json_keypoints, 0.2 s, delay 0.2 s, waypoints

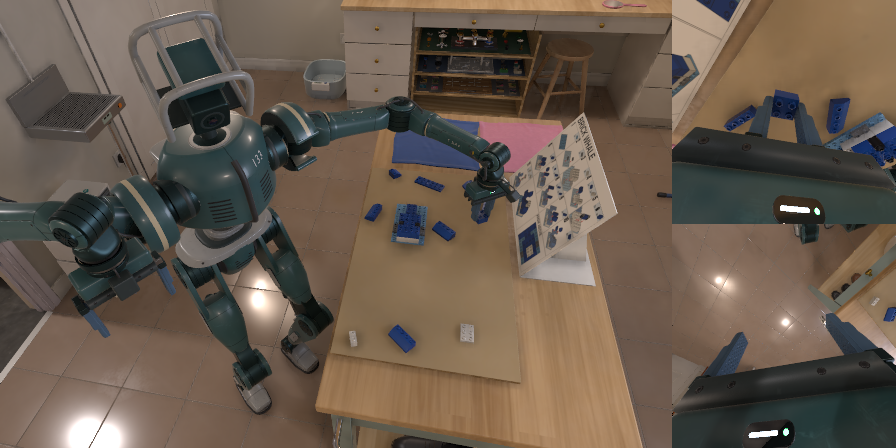R 340 -340 378, 0 0 -100, 0 100 0, 110. L 468 550 64, 0 1 -100, -38 -92 -1, 31. Base. Camera 913 -365 1008, -54 45 -71, 68 74 -5
{"right": {"points": [339.6, -340.1, 497.8, 339.5, -405.1, 377.8, 339.6, -275.1, 377.8]}, "left": {"points": [468.4, 549.0, 183.8, 458.3, 526.5, 63.7, 477.7, 573.2, 63.9]}, "base": [0.0, 0.0, 0.000]}

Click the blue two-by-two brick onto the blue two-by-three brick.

{"right": {"points": [338.8, -339.6, 498.2, 338.8, -404.6, 378.2, 338.9, -274.6, 378.2]}, "left": {"points": [364.4, 510.1, 193.8, 365.3, 500.2, 73.8, 361.7, 519.9, 73.8]}, "base": [-0.6, 0.2, 0.000]}
